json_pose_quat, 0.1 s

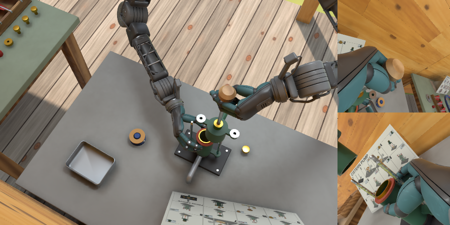R 562 78 133, 13 98 -15, 99 -13 1, 50, tips 15 17 124, 21 82 125, 4 82 125, -13 81 122. L 562 90 435, -18 -93 -32, -97 13 19, 0, tips 15 -51 119, 23 -51 124, 5 -38 118, -10 -43 56. Base. Camera 984 139 1174, -41 -17 -90, -34 94 -3
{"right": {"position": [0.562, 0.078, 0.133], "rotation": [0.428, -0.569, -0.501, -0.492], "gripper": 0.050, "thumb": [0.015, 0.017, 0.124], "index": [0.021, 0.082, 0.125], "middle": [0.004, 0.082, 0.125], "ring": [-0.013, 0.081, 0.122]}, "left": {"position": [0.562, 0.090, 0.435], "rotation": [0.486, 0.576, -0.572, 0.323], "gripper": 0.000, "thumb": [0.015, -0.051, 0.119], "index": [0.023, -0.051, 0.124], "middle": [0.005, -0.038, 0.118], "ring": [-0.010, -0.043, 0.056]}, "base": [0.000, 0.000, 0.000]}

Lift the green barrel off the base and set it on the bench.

{"right": {"position": [0.563, 0.079, 0.133], "rotation": [0.428, -0.570, -0.500, -0.492], "gripper": 0.036, "thumb": [0.020, 0.064, 0.105], "index": [0.020, 0.051, 0.118], "middle": [0.005, 0.065, 0.121], "ring": [-0.012, 0.074, 0.121]}, "left": {"position": [0.566, 0.123, 0.436], "rotation": [0.483, 0.577, -0.574, 0.322], "thumb": [0.022, -0.082, 0.098], "index": [0.018, -0.030, 0.113], "middle": [0.004, -0.031, 0.112]}}
